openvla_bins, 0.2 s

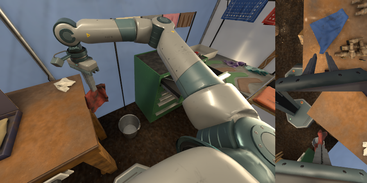R -234 -17 501, -2 69 72, -88 -36 32, 3. L -849 349 236, -12 75 65, -64 -56 52, 38. Base. Head -30 45. Camera 587, 0 -71 -71

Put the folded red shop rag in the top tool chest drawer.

156 122 135 127 147 148 0 128 128 128 128 128 128 76 128 128 128 128 128
